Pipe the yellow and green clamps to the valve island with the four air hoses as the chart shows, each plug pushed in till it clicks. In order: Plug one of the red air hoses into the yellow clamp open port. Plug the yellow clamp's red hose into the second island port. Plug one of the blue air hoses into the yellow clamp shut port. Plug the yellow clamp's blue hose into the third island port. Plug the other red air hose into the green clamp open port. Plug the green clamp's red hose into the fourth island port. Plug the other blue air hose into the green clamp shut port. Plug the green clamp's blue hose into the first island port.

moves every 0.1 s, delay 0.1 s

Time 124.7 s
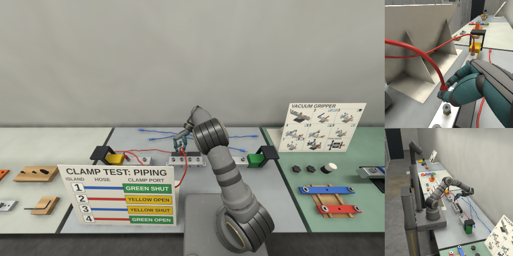C548 R487642336508567427400504492001t515530604i513550605m506538552e515572307

hold
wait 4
R501504500499500503500t501524489
R501508500499500505500
R502512501499501506500
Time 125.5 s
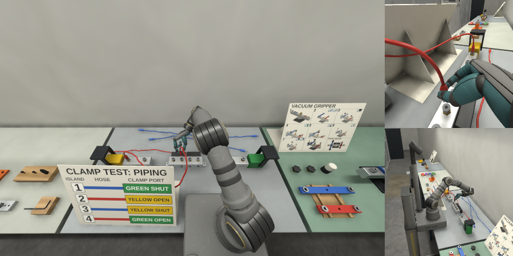C548 R487642336507568427400503493001t514530604i513550605m506538552e515573307

R502512501500501506500
R502512501
R501511500
R500509500
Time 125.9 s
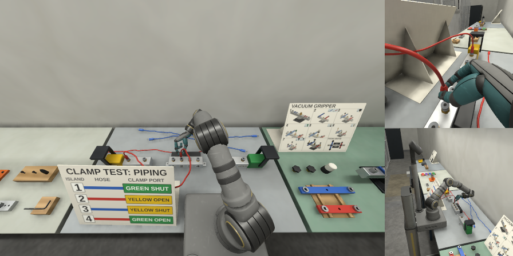C548 R487646336502567426400496493001t513530604i513550605m506538552e515575309

R501507500
R501505500
R501504500
R501504500
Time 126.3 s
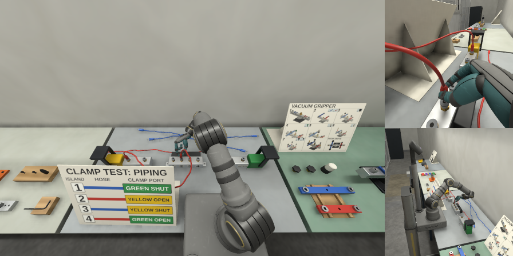C548 R487649336502568426400496494001t513530604i513550605m506538552e515576310

R501505500
hold
R501504499
hold
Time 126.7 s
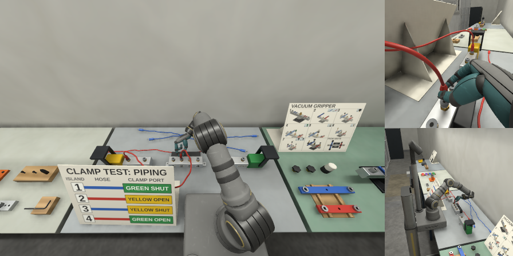C548 R487649337502568426400495493001t514530604i513550605m506538552e515577311

hold
hold
R501502500
R502500499
hold
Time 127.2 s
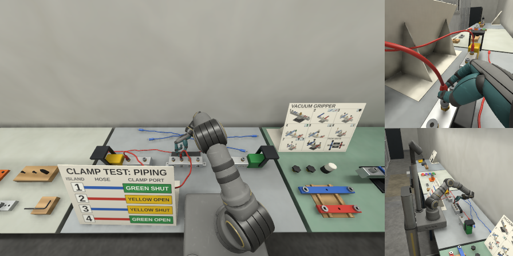C548 R487649336502568426400495493001t514530604i513550605m506538552e515577311

R503500499
hold
R503501499
R503501499
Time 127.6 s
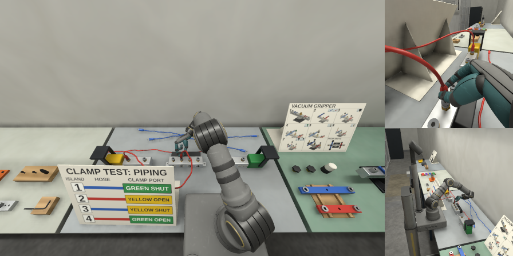C548 R488649336502568426400495494001t513530604i513550605m506538552e515576310

R503501499
R503501499
hold
R501502500
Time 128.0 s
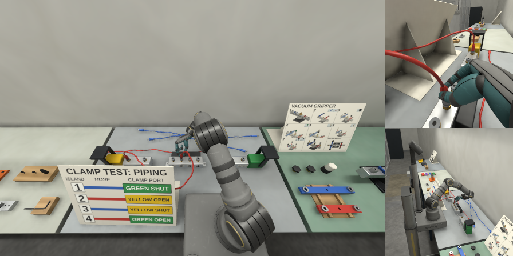C548 R488649336502568426400496494001t512530604i513550605m506538552e515576310

R500502501
R499502501
R498502501
R498502501
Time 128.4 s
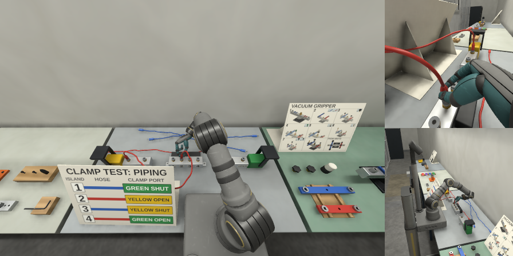C548 R488650336502568426400496493001t512530604i513550605m506538552e515576310

R498502501
hold
R499501500
hold
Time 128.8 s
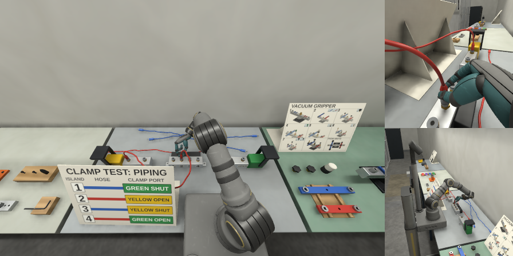C548 R487650336502568426400496493001t514530604i513550605m506538552e515577311

hold
R500502500t502530485i506470483
R501503500t503531483i507469481
R501503499505500501500
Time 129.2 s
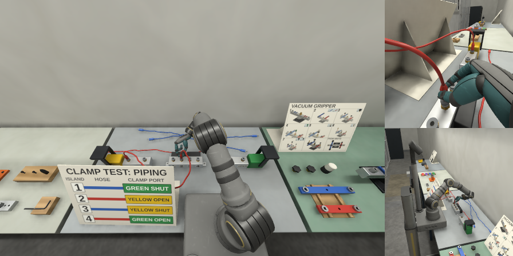C548 R487650336502568426400496494001t514530604i513550605m506538552e515577311

R501502498511500501500
R501500497517500501500
R501499497520501501500
R501499498522501502500
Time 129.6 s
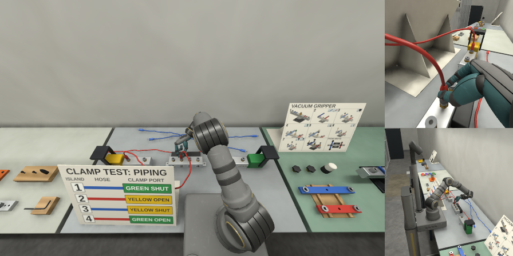C548 R487651336501576435400496493001t514530604i513550605m506538552e515573308

R501499498523501502500
R501499498524501502500
R501499498524501501500
R501500497524501501500
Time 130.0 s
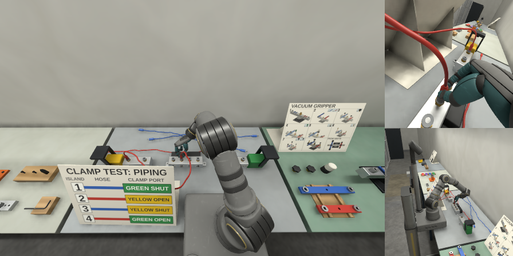C548 R487651336499590457400495493001t514530604i513550605m506538552e517564300

R501500498523501501500
R500501498521501502500
R500501499518501502500t501531483
R501501499513500501500
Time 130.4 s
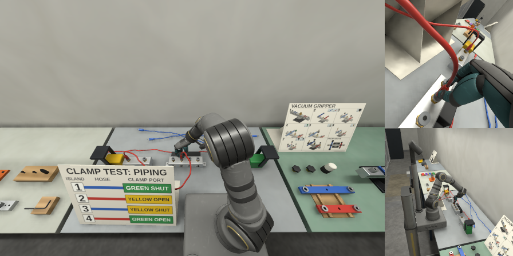C548 R487651335497598481400496494001t515530604i513550605m506538552e520557291

hold
hold
hold
hold
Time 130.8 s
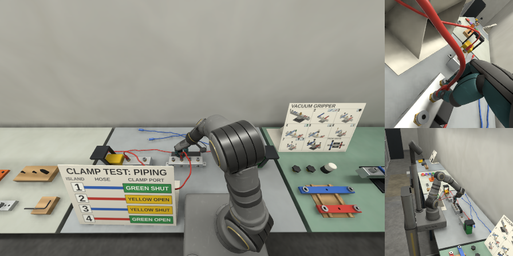C548 R487651335497599489400496493001t514530604i513550605m506538552e523554287

R500501503t502535479i508465477
R500502504t502536477i508464475
R500503504
R500504504
R500504503
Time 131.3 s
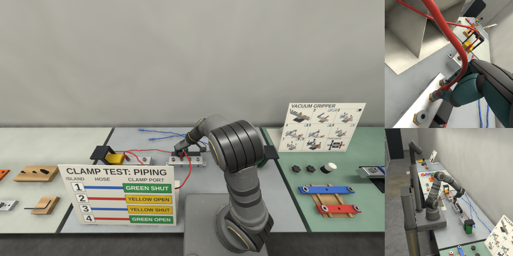C548 R487651336497599489400496493001t514531604i514550605m506538552e522554287

hold
hold
R500505502
R500506502
R500508502
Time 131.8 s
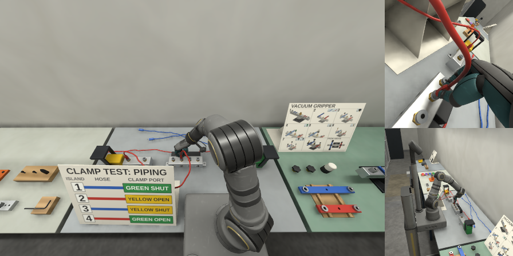C548 R487651336497599489400496493001t514531603i514550605m506538552e522554288

R501509502
R501510502
R501511501t505536477i508464476
R500512501
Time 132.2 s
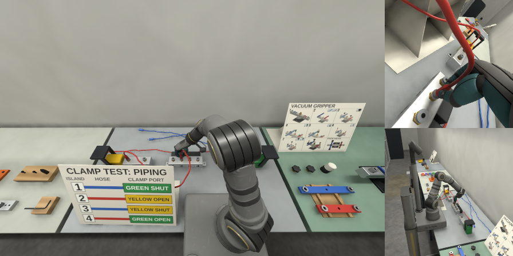C548 R487652336496599490400496493000t514531603i514550605m506538552e522555289

R500510501
R500510501
hold
hold
hold
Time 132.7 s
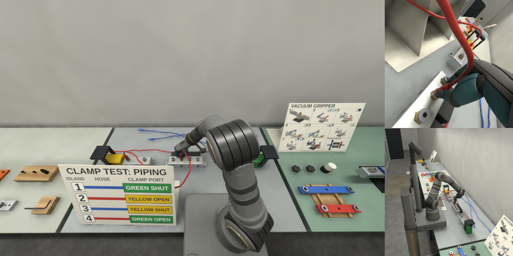C548 R487653336496599490400495493000t515531603i513550605m506538552e521555289

R500506501t503531483i507469482
R500502501t501525488i505475487
R500499501t500518493i503481492
R500497501t500513495i503486495
R500497500t499511497i499488496
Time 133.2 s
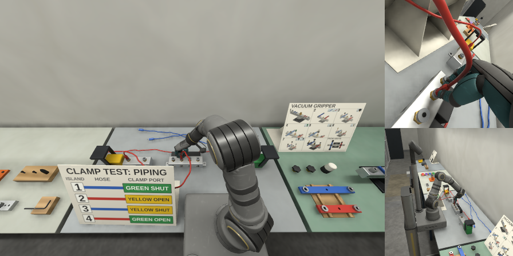C548 R487652336497599490400496493001t515530604i519550605m506538552e522555289

Rt500508498i496492497
Rt501503499i500497499
Rt502501499i504500500
Rt502500499i503501500
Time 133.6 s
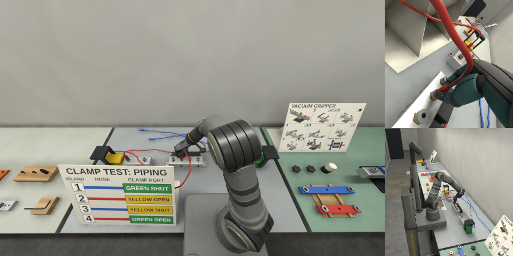C548 R487652336497599490400496493004t513528604i515551605m506538552e522555288

Rt502499500i504501500
Rt501499500i502502500
Rt500493500i500506500m500499503
Rt499491500i496507500m500499506
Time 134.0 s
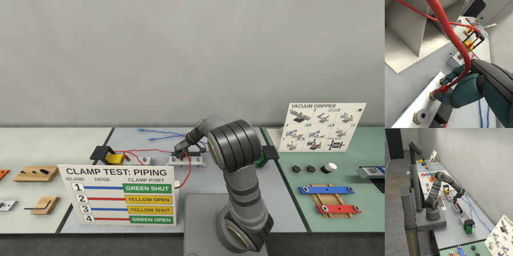C548 R487652336497599490400496493006t514526604i519553605m506538553e522555288

Rt499493500i497505500m500498506
Rt499497500i496502500m500500506
R501499501
R501496504i497500500m500500503
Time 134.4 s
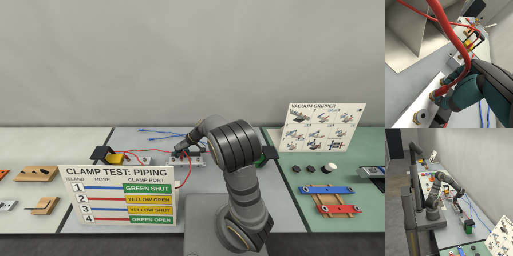C548 R487652336497599490400496493016t513519604i515559605m506536560e522555288

R501492507
R500487512
R500484515
R500482516
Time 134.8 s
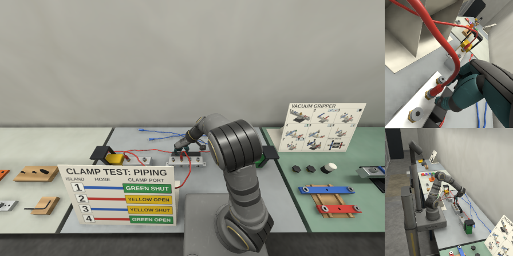C548 R487649338497599490400496493016t513519604i513559605m506536562e522555288

R500483515
R500488511
hold
hold
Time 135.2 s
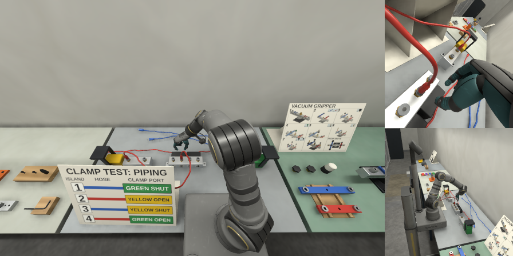C548 R487644343497599489400496493016t513519604i513559605m506536562e522555288

hold
hold
R499492505499502501500
R497486511498504502500
R493484518497508505500
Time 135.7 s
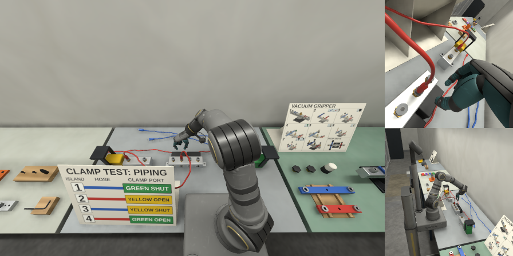C548 R487643343496599489400495494016t513519604i513559605m506536562e522555289

R489489521496512507500
R484497522495516509500
R481505522495519510500
R479510521495520511500
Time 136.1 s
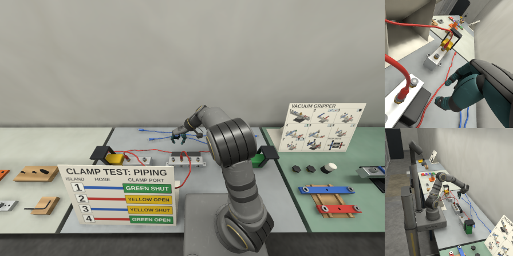C548 R482640350487598486401488508016t513519604i513559605m506536562e522556291

R478514520495521511500
R477515518495521511500
R478516518495521511500
R478516517494521511500
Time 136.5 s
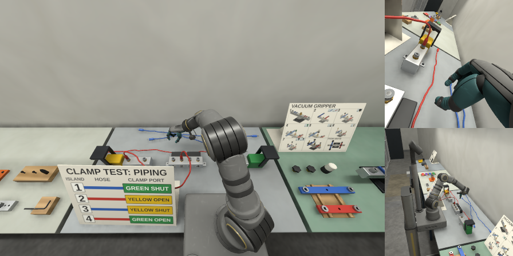C548 R474644356472595484408478532016t513519604i513559605m506536562e520560295

R478516517494521511500
R477516517494521511500
R477515517493521511500e488513509
R477515517493521510500
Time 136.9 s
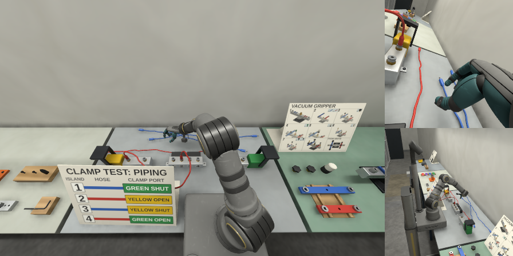C548 R466649362457589486421470554016t513519604i513559605m506536562e517563299

R477513516492520510500
R477513516491520510500
R478511516491520510500
R478511516490520509500
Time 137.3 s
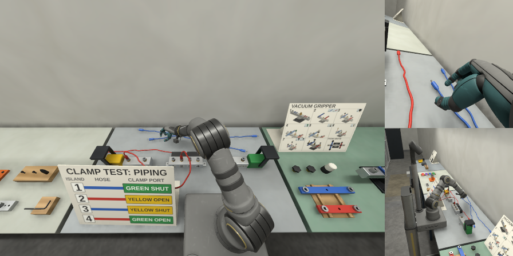C548 R458653368444582489439468573016t513519604i513559605m506536562e513568302

R477510516490520509500
R477510516489520508500
R477510516488519508500
R478510516487519507500
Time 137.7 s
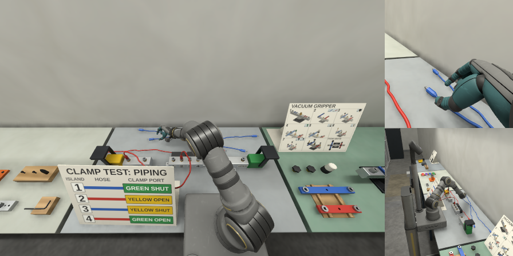C548 R450657374434575493460473588016t513519604i513559605m506536562e510572304

R478510516487518506500
R480512513488516505500
R482513511490514504500
R485514508492510503500
